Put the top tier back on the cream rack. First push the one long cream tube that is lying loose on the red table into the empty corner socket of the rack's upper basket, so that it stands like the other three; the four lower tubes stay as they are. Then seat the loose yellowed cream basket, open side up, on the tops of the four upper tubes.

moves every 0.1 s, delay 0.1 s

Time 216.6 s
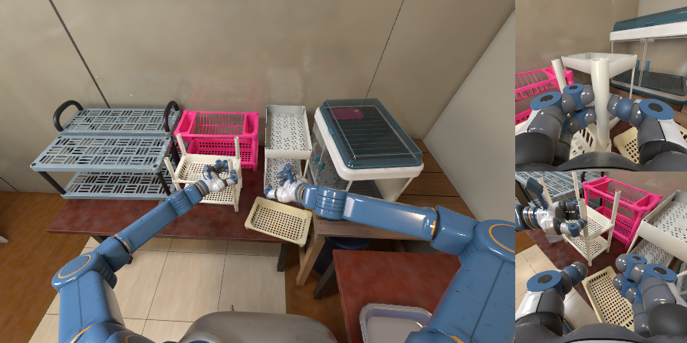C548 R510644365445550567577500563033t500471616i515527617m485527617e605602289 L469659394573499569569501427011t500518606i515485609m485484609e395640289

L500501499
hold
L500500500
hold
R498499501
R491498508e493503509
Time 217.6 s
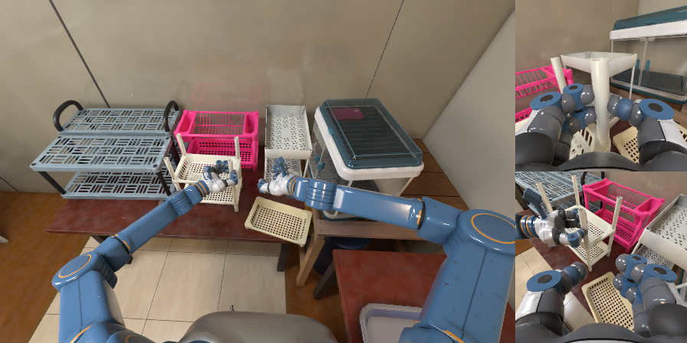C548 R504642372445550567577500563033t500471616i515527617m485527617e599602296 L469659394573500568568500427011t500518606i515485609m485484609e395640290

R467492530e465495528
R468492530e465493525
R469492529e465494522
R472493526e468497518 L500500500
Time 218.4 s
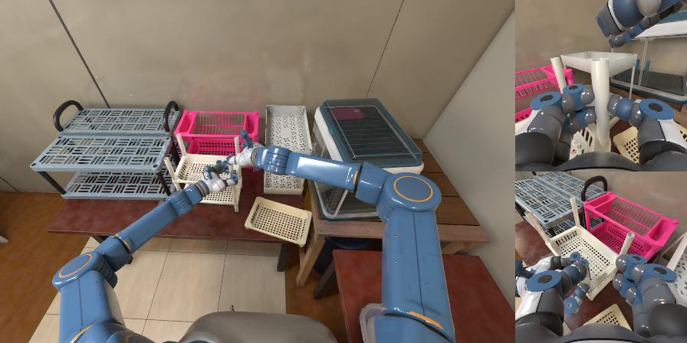C548 R478638395445550567577500563033t500471616i515527617m485527617e571598316 L469659394573500568568500427011t500518606i515485609m485484609e396640290

R498510502
R500509500
R501507500
R501506499
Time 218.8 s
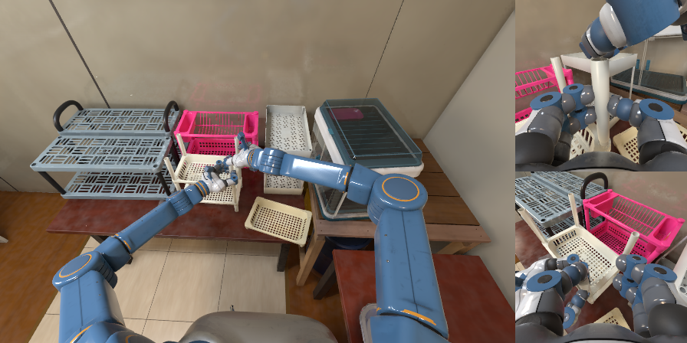C548 R476642397445550567577500563033t500471616i515527617m485527617e568601317 L469659394573500568568500427011t500518606i515485609m485484609e396640290

R501506499 L500501500
R501505499
hold
hold
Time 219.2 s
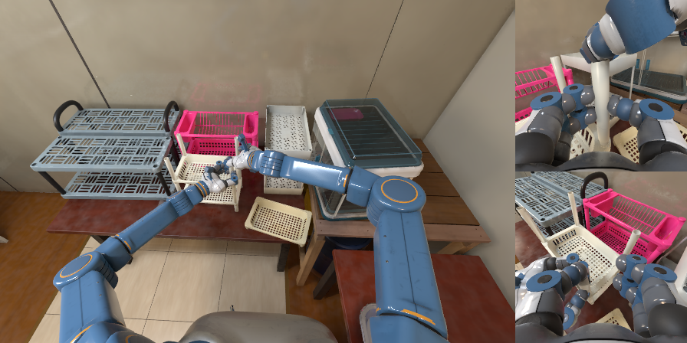C548 R476643397445549567577500563033t500471616i515527617m485527617e568602317 L469660394573500568568500427011t500518606i515485609m485484609e396641290

R502506500 L500500500
R502508500 L499502500
R502510500 L500503500
R503512500t500501500 L500504501
hold
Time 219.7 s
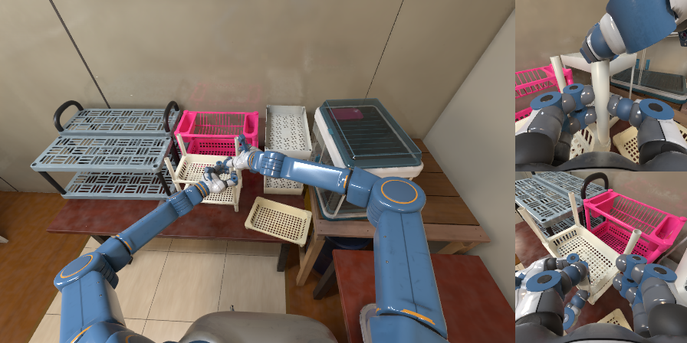C548 R476644398444549567577501563033t500471616i515527617m485527617e568603317 L469660394573500568568500427011t500518606i515485609m485484609e396641290

hold
hold
hold
R502507500
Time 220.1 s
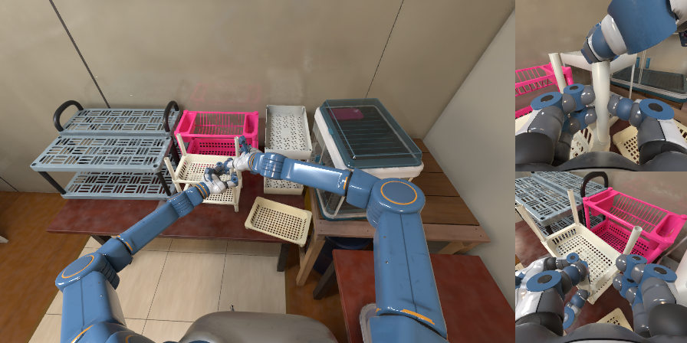C548 R476645397444549567577501563033t500471616i515527617m485527617e568604317 L469661394573500568568500427011t500518607i515485609m485485609e396641290

R502509500 L499499500
R502511500
R503512500 L500500501
R503512501 L500500501
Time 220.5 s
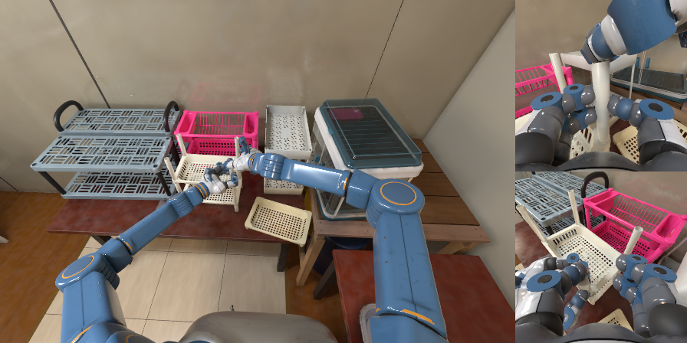C548 R476645397444548567577502564033t500471616i515527617m485527617e568605317 L469662394573500568568500427011t500518607i515485609m485485609e396642290

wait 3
R503513501
R503514501
R503515501
hold
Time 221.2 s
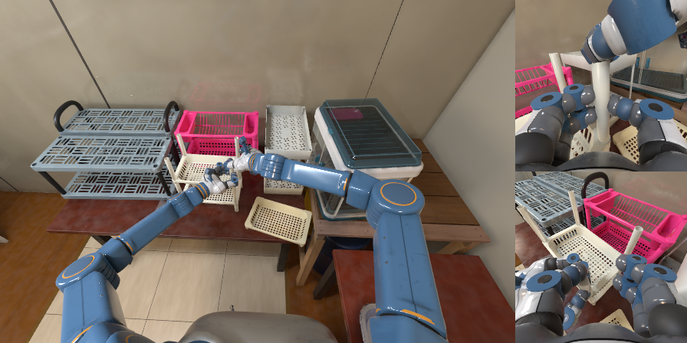C548 R476645397443548567577502564033t500471616i515527617m485527617e569605317 L469662394573500568568500427011t500518607i515485609m485485609e396642290

hold
R502508501 Lt500495496i500505496m500506496
R501501501e498497501 L500500500t500499500i500501500m500501500
R500495500 Lt500501500i500499500m500499500
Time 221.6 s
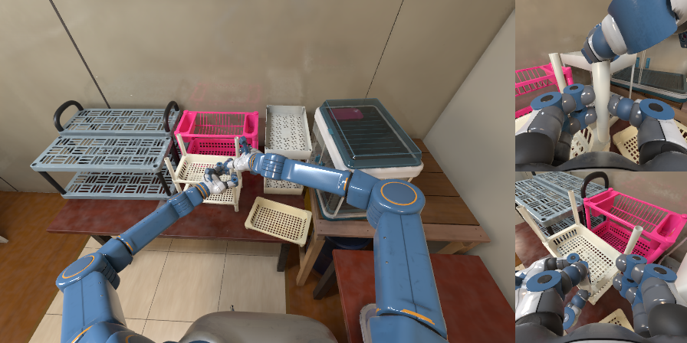C548 R476645397444549567577502563033t500471616i515527617m485527617e569605317 L469662394573500568568500427012t500519607i515485609m485484609e396642290

R500489497i500498500m500498500 Lt500501500i500498500m500498500
R506484490t500503499 L500500499t500502499i500498499m500498499
R512486484500501500500t500506497i500495498m500495498 Lt500503499i500497499m500497499
R515494483497507504500t500510496i500492497m500492497 Lt500510500i500489500m500490500
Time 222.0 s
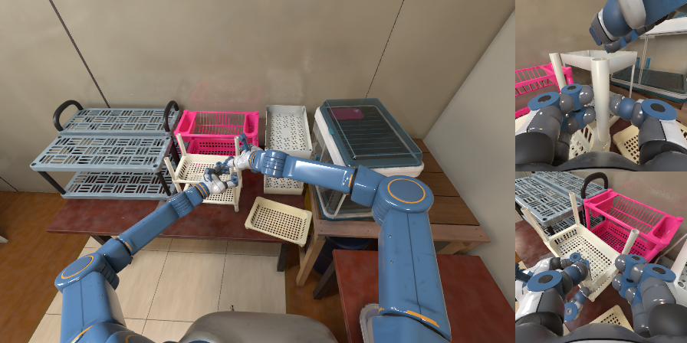C548 R478640394445550567578500563030t500473615i515525617m485525617e571601316 L469661394573500568568500427016t500521607i515483609m485482609e396642289

R514502483494513508500t500499500i500499500m500499500 L499500498t500508501i500491500m500491500
R512505484493517511500t500500501i500499500m500499500e512532492 L493500494t500505501
R513505485493520513500t500496503i500503502m500503502e507538492 L487500488
R514506483493521513500 L482499482
